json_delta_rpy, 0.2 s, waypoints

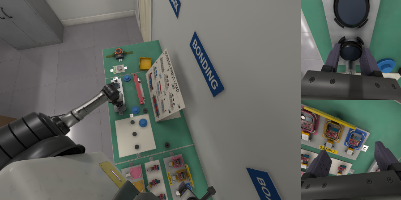R 160 -264 117, 18 -6 -98, -7 -100 5, 94. L 276 409 40, 0 1 -100, 69 -72 0, 44. Base. Head 41 69. Camera 202 37 845, 27 24 -93, 65 -76 0

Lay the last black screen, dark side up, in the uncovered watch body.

{"right": {"position": {"x": -0.1, "y": 0.3, "z": 0.0}}, "left": {"position": {"x": 0.5, "y": 0.4, "z": -4.1}, "rotation": {"roll": 0.0, "pitch": -0.1, "yaw": 0.0}, "grip": 0.44}}
